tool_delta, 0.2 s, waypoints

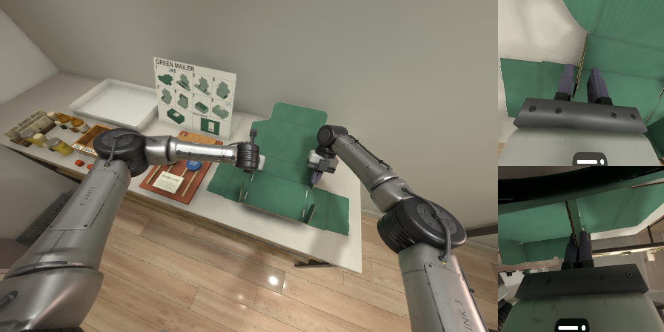R 255 573 299, -17 84 -51, 95 0 -31, 2. L 20 574 375, 15 88 45, 95 0 -31, 26. Base. Head 18 58. Camera 1472, 0 85 53, 100 0 0

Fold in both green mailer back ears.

R498499503500507500498 L489499494500500500530 B500500500 E502500
